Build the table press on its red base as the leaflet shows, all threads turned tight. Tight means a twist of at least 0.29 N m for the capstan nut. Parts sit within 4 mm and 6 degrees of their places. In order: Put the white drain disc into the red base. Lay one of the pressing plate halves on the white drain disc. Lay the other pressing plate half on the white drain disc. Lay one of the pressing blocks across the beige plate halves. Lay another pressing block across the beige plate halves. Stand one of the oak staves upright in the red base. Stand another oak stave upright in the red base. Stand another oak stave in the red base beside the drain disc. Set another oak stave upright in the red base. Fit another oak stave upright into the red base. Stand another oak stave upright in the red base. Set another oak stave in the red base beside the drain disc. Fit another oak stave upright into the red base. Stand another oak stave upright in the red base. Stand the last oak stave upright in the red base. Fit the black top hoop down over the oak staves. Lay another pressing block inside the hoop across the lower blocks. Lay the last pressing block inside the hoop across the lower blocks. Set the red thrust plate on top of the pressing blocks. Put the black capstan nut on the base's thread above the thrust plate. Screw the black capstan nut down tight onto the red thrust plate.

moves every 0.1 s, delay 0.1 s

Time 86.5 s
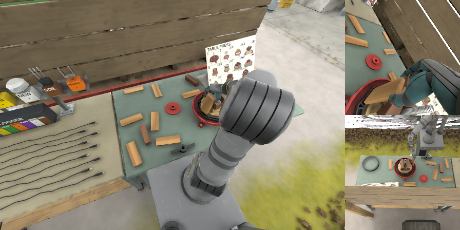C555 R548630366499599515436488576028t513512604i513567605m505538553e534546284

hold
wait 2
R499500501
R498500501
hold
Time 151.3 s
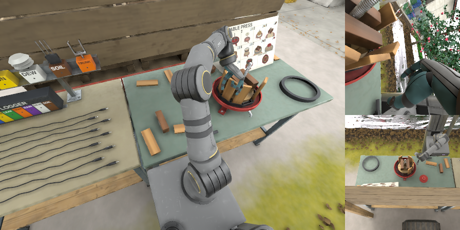C555 R562613360484593468585497447035t513507604i512572605m505537559e513563316

R451537481496523504500
R452537481497523504500
R453537481497523505500
R453536480498523505500
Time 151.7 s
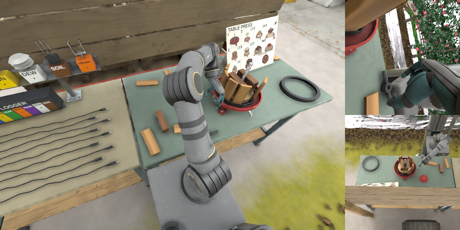C555 R544627352470591471566498425034t513507604i512572605m505537562e507564315

R451535480498523505500
R449532479499522505500
R448527479499522505500
R449522479499522505500
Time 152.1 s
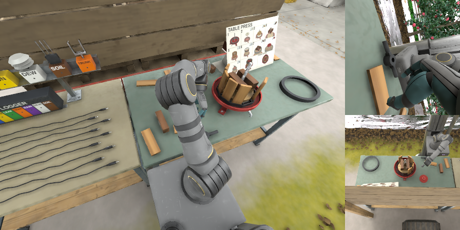C555 R525640345458588479542499409034t513507604i512572605m505537562e503565312

R454515481499519504500
R463509485500515503500
R478504491500509502500
hold
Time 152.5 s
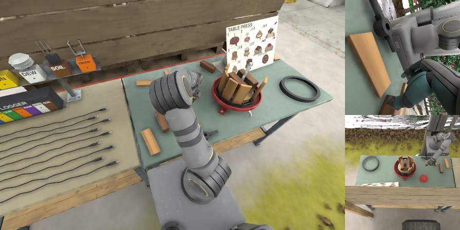C555 R508646338450586490519499402034t513507604i512572605m505537562e500562307

hold
hold
hold
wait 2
R501500501
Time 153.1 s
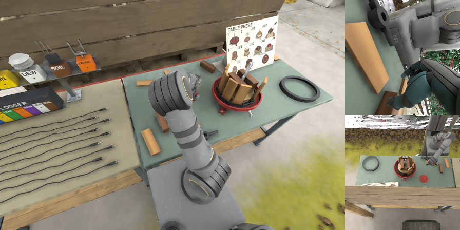C555 R505647337449585492515500401034t513507604i512572605m505537562e500561306

hold
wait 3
R501508500t500497500i501503500
R501517500
R501523500500500501500
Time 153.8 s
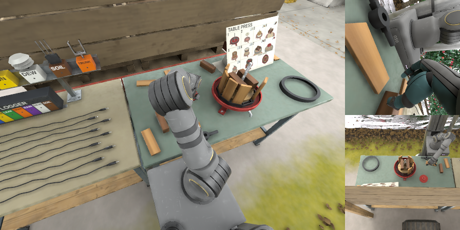C555 R505647337449585492515500401035t513507604i512572605m505537562e500562307

R500523500i500501500
R500519500
R500514500
R500508500
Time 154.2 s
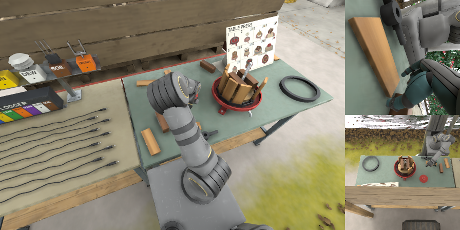C555 R506656337448585492515500401039t513504604i513575605m505537562e498566311

hold
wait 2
Rt500504500i500498500
Rt500506500i500496500
Ri500496500
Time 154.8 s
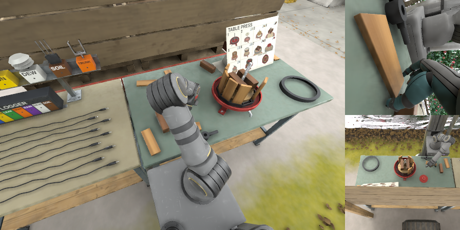C555 R505658337448585492515500401038t513504604i513574605m505537562e498567312

Rt500505500i500496500
Rt500504500i500496500
Rt500504500i500495500
Rt500499500i499500500
Rt500503500i500496500m500500499
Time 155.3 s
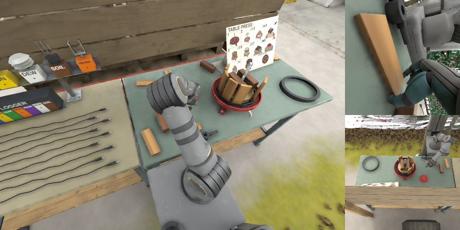C555 R505658337448585492515500401029t513510604i513569606m505537562e498567312

R501497501501500499500t500506500i500494500m500500497
R502486501501500497500
R503472501501500494500t501508499i501493499m500500497e500486482
R505456501501500489500t500508499m500500497
R507444501502500484500
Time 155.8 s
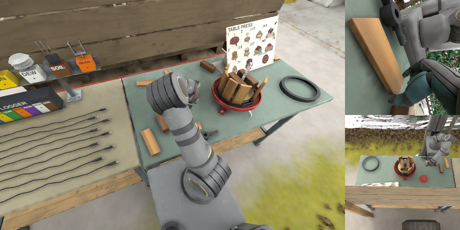C555 R506653337451587493515501401028t513511604i513568606m505537559e498564308

R509437501503500481500m500500497
R509436501503500480500
R508444501502500482500
R506456501501500486500m500501498
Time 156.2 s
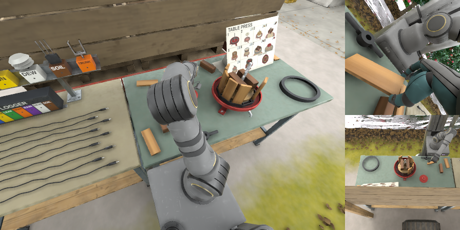C555 R509632338471596497515501401028t513512604i513568605m505537556e502555295

R504474501500500491500
R502489501500500496500
hold
hold
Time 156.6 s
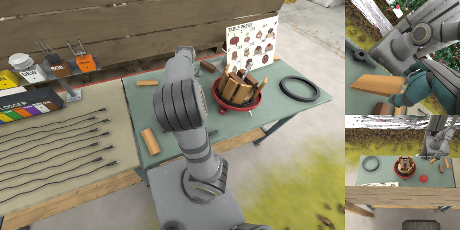C555 R512620338484599498515501401028t512512604i513568605m505538554e505552290

hold
hold
hold
R500500500
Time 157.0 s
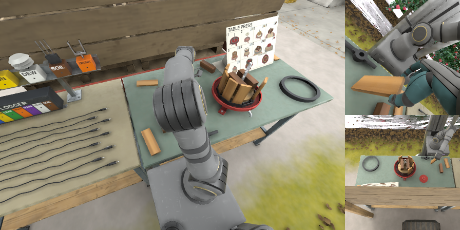C555 R512620338484599498515500401028t512512604i513568605m505538554e505552290

hold
hold
R506497493499495503500t501510499i501489499
R513494486499490507500t501511499m500500499
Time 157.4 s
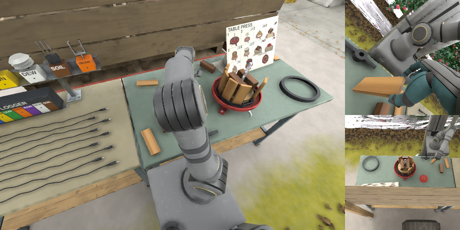C555 R511621338484599498515500401028t512512604i513568605m505538554e505552290

R522491481498486510500t501512499i501488499
R528490480497484511500
R533490484496482511500
R536490488496482511500
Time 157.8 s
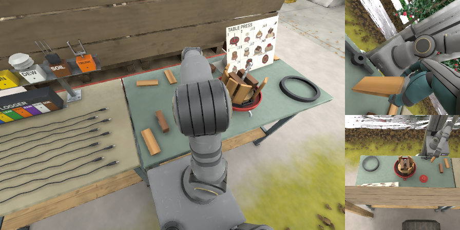C555 R518618332474596493530501405028t513512605i513568605m505538553e515548286

R538490492495482511500
R539490495494482510500
R541490498494481509500
R541490501494481509500
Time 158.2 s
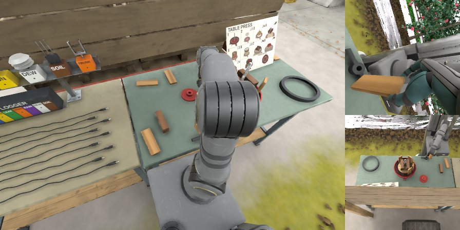C555 R531614328464591480551501414028t513512605i513568605m505538553e522547285

R541490504494480508500
R542491506494480507500
R542492508494479506500
R543491509494479505500
